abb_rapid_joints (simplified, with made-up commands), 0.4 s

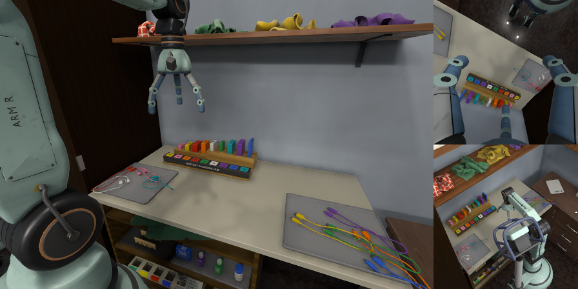R joints 6 -9 99 1 85 -95, 345 -36 428, 0 0 -100, 2 100 0, 138, tips 0 -77 147, 67 38 147, -67 38 147. Torso joints 309. Base. Camera -144 -360 551, 85 35 -40, 38 -93 0
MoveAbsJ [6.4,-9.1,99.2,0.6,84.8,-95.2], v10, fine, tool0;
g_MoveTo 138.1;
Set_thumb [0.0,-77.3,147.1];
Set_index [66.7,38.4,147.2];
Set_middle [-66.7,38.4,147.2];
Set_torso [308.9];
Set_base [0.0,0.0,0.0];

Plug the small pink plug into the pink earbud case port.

MoveAbsJ [-0.9,-4.8,99.1,0.2,82.9,-76.9], v150, fine, tool0;
g_MoveTo 107.4;
Set_thumb [0.0,-64.3,146.9];
Set_index [51.1,29.3,147.0];
Set_middle [-51.1,29.3,147.0];
Set_base [0.0,-0.1,0.0];
